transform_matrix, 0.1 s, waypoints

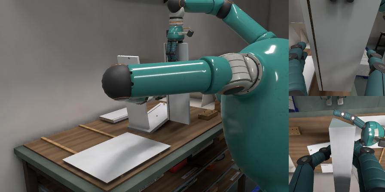R 376 31 355, -1 -1 -100, 0 100 -1, 5, tips 0 -12 144, 12 11 146, -12 10 146. L 378 37 253, 0 -100 -1, -100 0 0, 126, tips 0 76 145, 12 -73 147, -12 -74 147. Base. Camera -258 976 480, 64 -73 -24, -76 -65 -3
right matrix: -1.000 0.002 -0.007 0.376 0.002 1.000 -0.007 0.031 0.007 -0.007 -1.000 0.355; gripper: 0.005; thumb: 0.000 -0.012 0.144; index: 0.012 0.011 0.146; middle: -0.012 0.010 0.146
left matrix: -0.001 -1.000 -0.004 0.378 -0.008 0.004 -1.000 0.037 1.000 -0.001 -0.008 0.253; gripper: 0.126; thumb: 0.000 0.076 0.145; index: 0.012 -0.073 0.147; middle: -0.012 -0.074 0.147
base: 0.000 0.000 0.000

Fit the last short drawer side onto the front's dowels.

right matrix: -1.000 -0.009 -0.008 0.376 -0.009 1.000 -0.006 0.031 0.008 -0.006 -1.000 0.357; gripper: 0.000; thumb: 0.000 0.016 0.126; index: 0.012 -0.015 0.133; middle: -0.012 -0.015 0.133
left matrix: 0.004 -1.000 -0.002 0.378 -0.010 0.002 -1.000 0.041 1.000 0.004 -0.010 0.252; middle: -0.012 -0.073 0.147
